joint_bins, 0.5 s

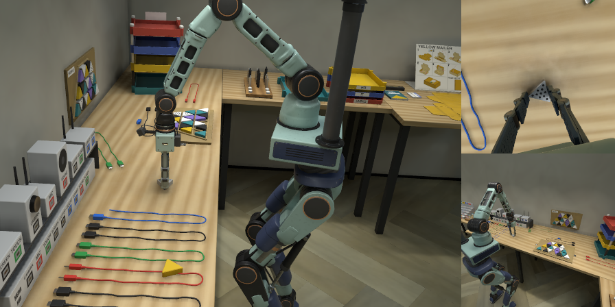R joints -22 44 1 111 -1 24 5, 446 173 33, 0 0 -100, 33 -95 0, 47. Torso joints 361. Base. Camera -25 1461 788, 17 -89 -43, -97 -22 7

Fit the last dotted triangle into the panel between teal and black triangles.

131 116 129 132 128 136 126 77 128 128 128 128
